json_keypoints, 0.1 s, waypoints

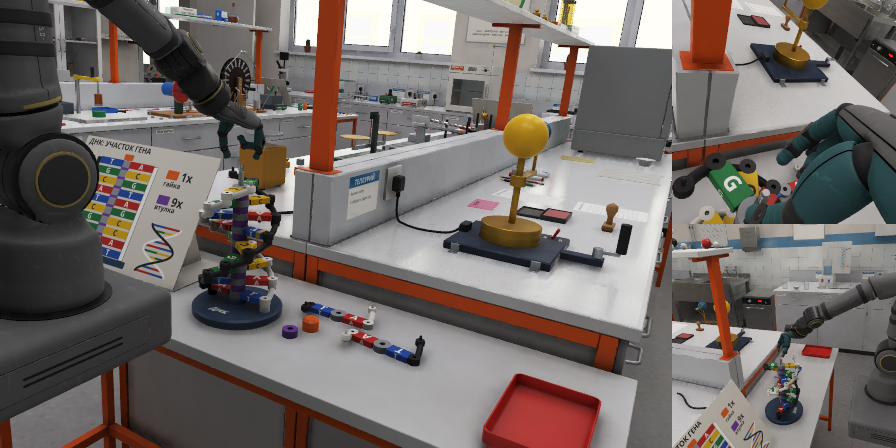R 467 36 313, 32 28 -91, 67 -74 0, 25, tips 13 14 104, 13 66 106, 6 37 62. Base. Camera -341 -646 487, 83 49 -27, 52 -85 7
{"arm": {"points": [429.3, 1.4, 422.0, 452.0, 52.2, 313.4, 482.3, 18.8, 313.4], "thumb": [13.0, 13.6, 104.3], "index": [12.8, 65.6, 105.6], "middle": [5.5, 36.9, 62.1]}, "base": [0.0, 0.0, 0.000]}

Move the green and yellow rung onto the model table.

{"arm": {"points": [429.3, 1.4, 397.0, 452.1, 52.2, 288.3, 482.2, 18.9, 288.4], "thumb": [13.1, 13.3, 104.3], "index": [12.8, 65.7, 105.7], "middle": [5.5, 36.7, 61.8]}, "base": [0.1, 0.0, -0.001]}
